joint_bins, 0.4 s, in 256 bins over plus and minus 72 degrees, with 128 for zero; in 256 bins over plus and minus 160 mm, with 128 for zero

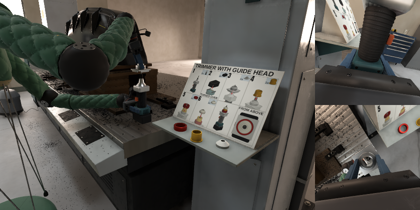R joints 38 67 -31 126 -118 102 68, 656 -441 354, 29 -13 -95, -42 -91 0, 47. L joints 31 -6 -55 73 -75 40 -82, 657 -456 128, -7 -100 0, -100 7 0, 64. Torso joints 772. Base. Camera 43 -1217 461, 65 69 -30, 73 -69 0

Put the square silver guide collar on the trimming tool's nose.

123 128 126 128 123 122 128 87 128 128 128 128 128 128 128 125 128 128 128 128
